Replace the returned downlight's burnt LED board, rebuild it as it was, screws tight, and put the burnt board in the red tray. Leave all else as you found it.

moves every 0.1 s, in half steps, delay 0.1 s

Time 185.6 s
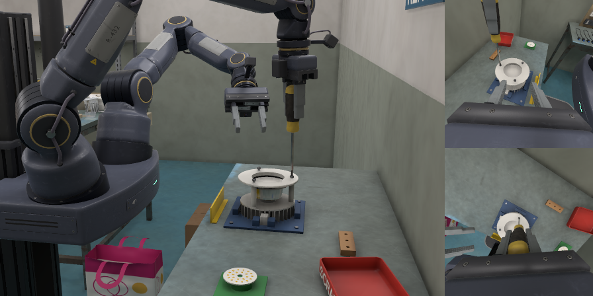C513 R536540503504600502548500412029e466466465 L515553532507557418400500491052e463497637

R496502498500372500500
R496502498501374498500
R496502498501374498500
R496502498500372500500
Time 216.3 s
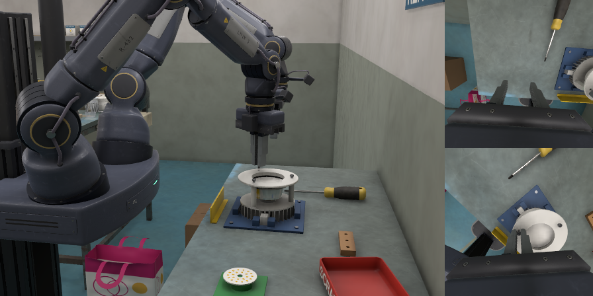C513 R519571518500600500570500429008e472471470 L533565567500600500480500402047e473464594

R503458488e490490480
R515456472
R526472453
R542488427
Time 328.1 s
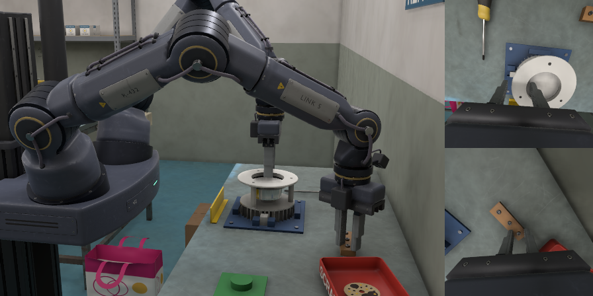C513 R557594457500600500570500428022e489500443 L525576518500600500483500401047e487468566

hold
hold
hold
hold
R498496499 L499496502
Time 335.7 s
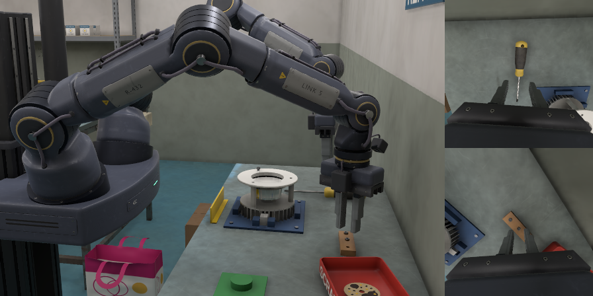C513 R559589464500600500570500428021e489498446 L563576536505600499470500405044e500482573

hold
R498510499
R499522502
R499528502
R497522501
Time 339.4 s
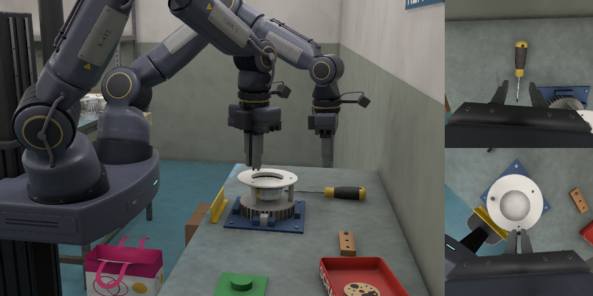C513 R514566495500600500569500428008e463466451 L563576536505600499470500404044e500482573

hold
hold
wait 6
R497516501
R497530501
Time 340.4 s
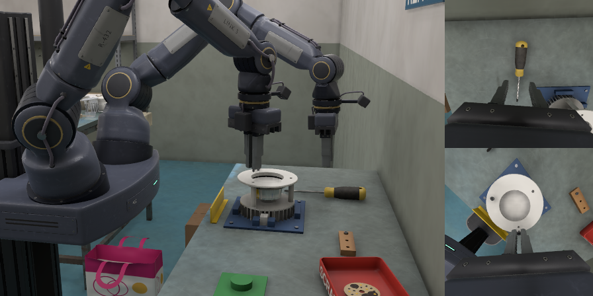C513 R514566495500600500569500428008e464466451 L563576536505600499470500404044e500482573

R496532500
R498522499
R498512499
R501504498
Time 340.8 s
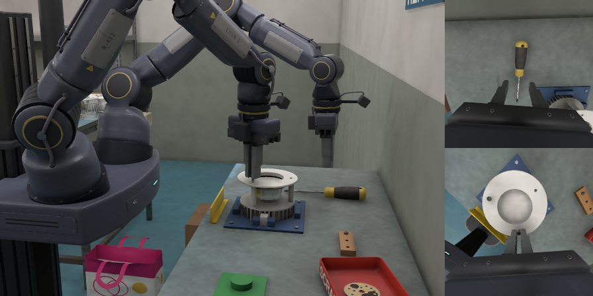C513 R514572495500600500570500428008e466468452 L563576536505600499470500404044e500482573

R501502498
R498504499
R498504499
hold
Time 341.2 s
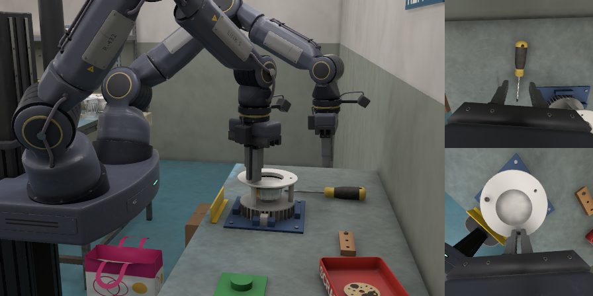C513 R515573495500600500569500428008e467468453 L563576536505600499470500405044e500482573

hold
R498500499500500500514
hold
hold
hold
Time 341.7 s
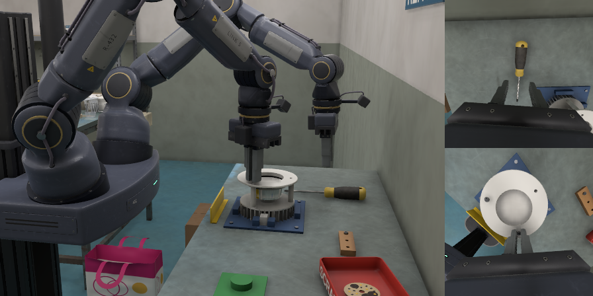C513 R515573495500600500570500428013e467468453 L563576536505600499470500404044e500482573

hold
hold
R497486501
R498464499
R507450494
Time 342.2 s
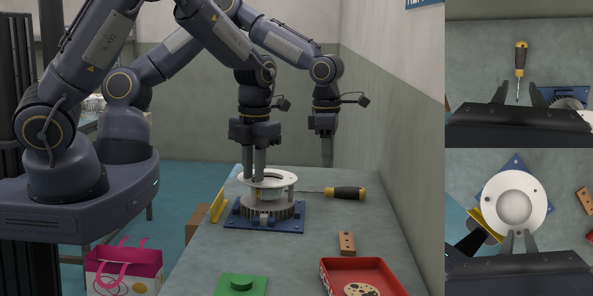C513 R514571495500600500570500428022e466467452 L563576536505600499470500405044e500482573

R520452490
R542468480
R566484467
R585496454
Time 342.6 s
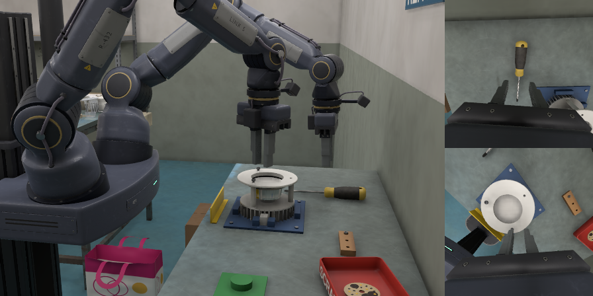C513 R523564491500600500570500428022e466468450 L563576536505600499470500404044e500482573

R594498449
R599502449
R599508447
R593522451499502497500
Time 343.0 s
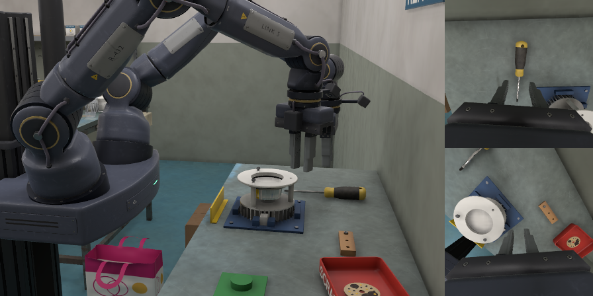C513 R541564482499600500570501428022e474475450 L563576536505600499470500404044e500482573

R583540454
R566562467
R549584474
R529586485
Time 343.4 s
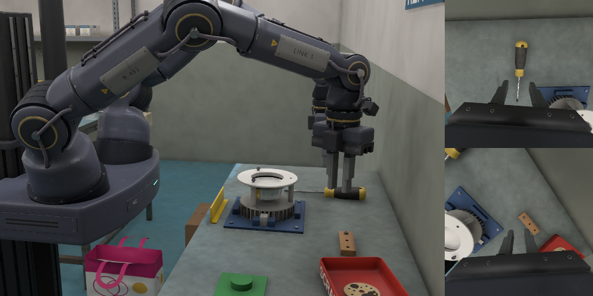C513 R557574473500600500569500428022e485488451 L563576536505600499470500404044e500481573

R512572492
R503546499
R499526502
R497512501
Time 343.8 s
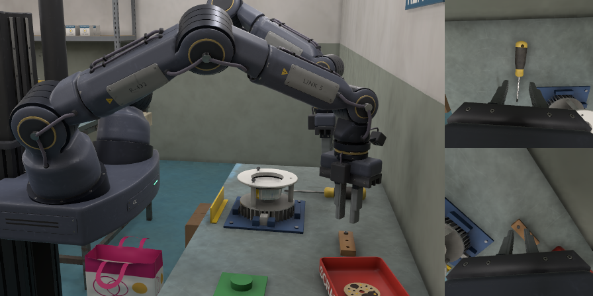C513 R560587472500600500569500428022e490498451 L563576536505600499470500405044e500481573

R498506499
R498502499
hold
hold
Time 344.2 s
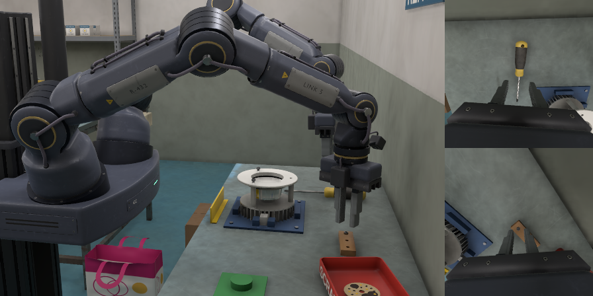C513 R560589472500600500569500428022e491498451 L563576536505600499470500405044e500481573

hold
R497510501500498500500
R499522502
R499528502
R498522499500500500478
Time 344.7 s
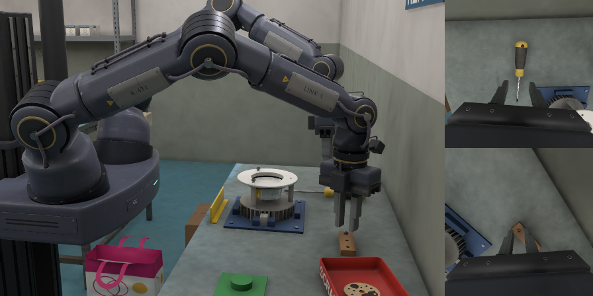C513 R560592472500600500570500428022e491500451 L563576536505600499470500404044e500481573

R496512498
hold
hold
hold
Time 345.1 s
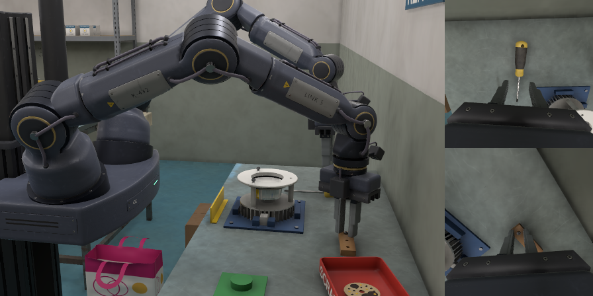C513 R560594472500600500570500428012e492501451 L563576536505600499470500405044e500481573

hold
R498496499
R497480501
R497458501
R497428503e486474496
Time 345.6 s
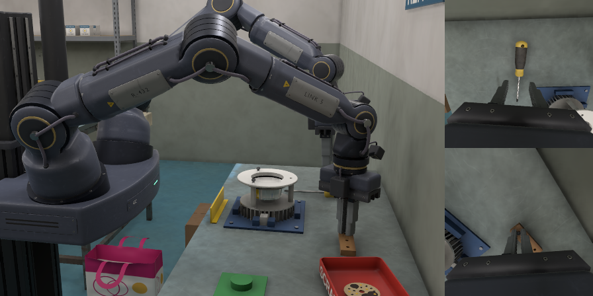C513 R560592472500600500570500428007e491499451 L563576536505600499470500404044e500481573

R493408506
R484394519
R470398537
R453414558
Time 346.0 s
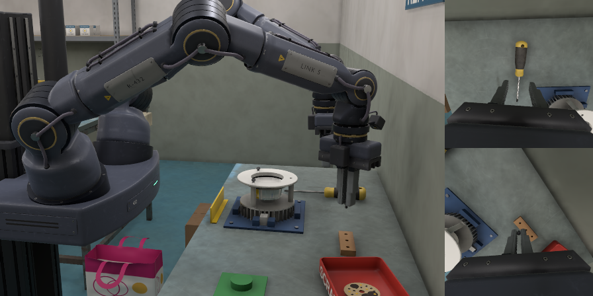C513 R559576473500600500570500428007e487492451 L563576536505600499470500405044e500482573

R440438572
R432464585
R428482588
R435494578
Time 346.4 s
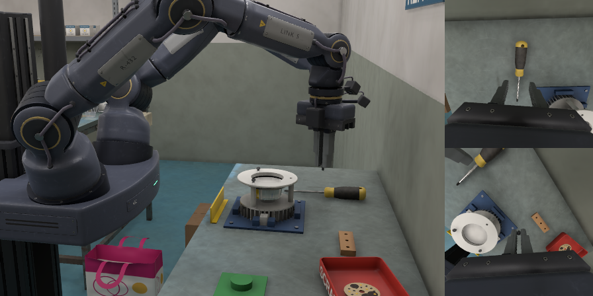C513 R548562488500600500570500428007e479480455 L563575536505600499470500404044e500482573

R446498563
R465510541
R480520524
R491522509
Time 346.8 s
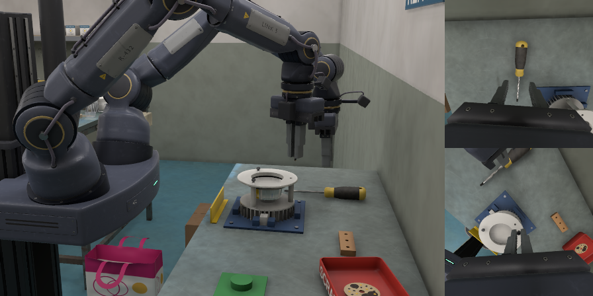C513 R537562501500600500570500428007e476475460 L563576536505600499470500405044e500482573

R495516502
R498508499
R498504499
hold
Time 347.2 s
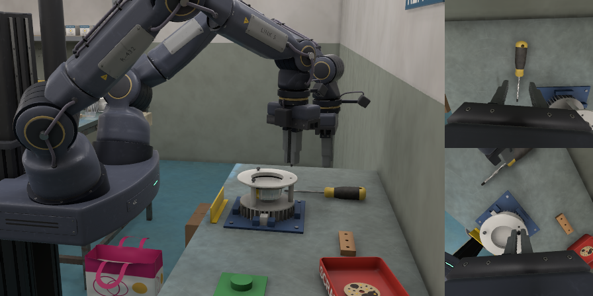C513 R536566503500600500570500428007e477476461 L563576536505600499470500405044e500482573

hold
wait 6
R496516498
R496532498
R496534498
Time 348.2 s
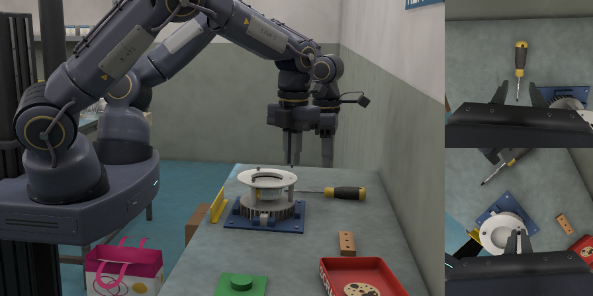C513 R536567502500600500570500428007e477476461 L563576536505600499470500404044e500482573

R498522499
R497512501
hold
R499502502
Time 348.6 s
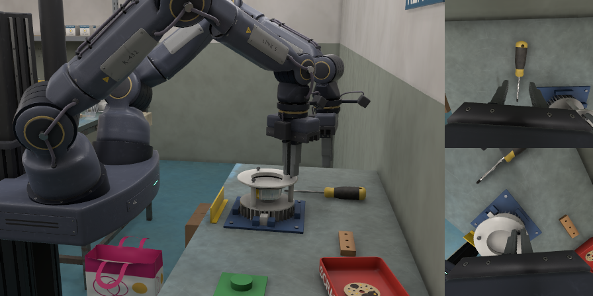C513 R536573502500600500570500428007e479478461 L563576536505600499470500404044e500482573

R498504499
hold
R498500499
hold
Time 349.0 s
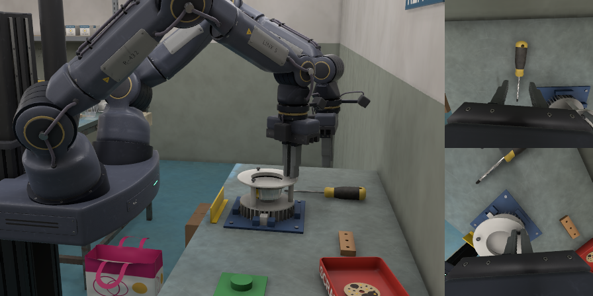C513 R536573502500600500570500428008e479479461 L563576536505600499470500404044e500482573

hold
R498496499
R498492499
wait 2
R497494501
R497500501
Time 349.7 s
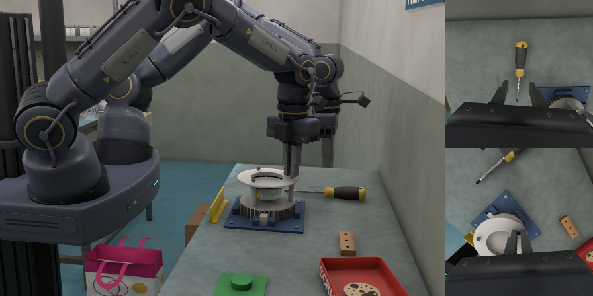C513 R536573502500600500570500428008e479478461 L563575536505600499470500405044e500482573

R498506499
R498508499
hold
hold
R496502498500500500514 L498528499500498500500
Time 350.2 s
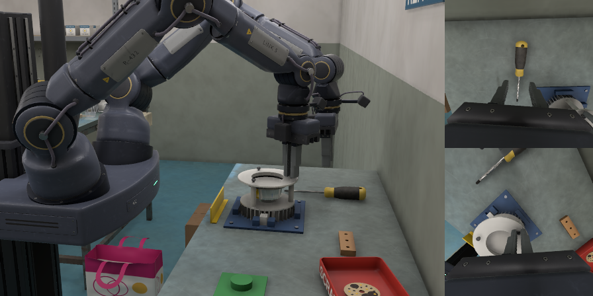C513 R536573502500600500570500428008e479479461 L563575536505600499470500405044e500482573

L499560497
L501584498500498500500
L503582499
L500568500
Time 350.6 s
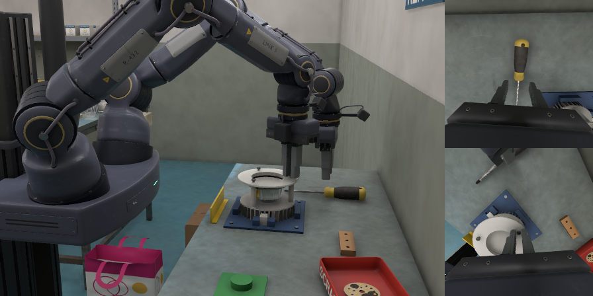C513 R536574502500600500570500428019e479479461 L564586536505600499471500404044e503486572

R498494499 L501544498499500497460
R496470498500498500500 L499520497499500497460
R496442494499490497534 L498504499500500500460
R491426481494468493500
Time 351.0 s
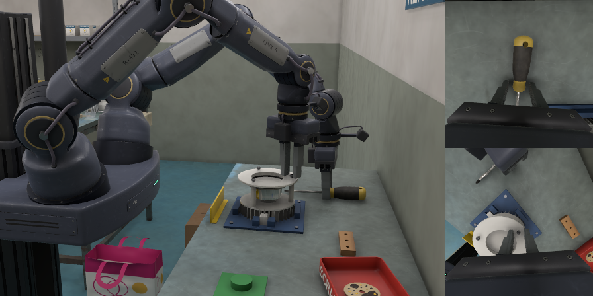C513 R536572502500600500570500428022e479478461 L564597536506600498472500404044e507492570

R487424465491446487500e460464464 L498498499500500500462
R483428455489428482500
R482428448489416475500
R482428448493410472500
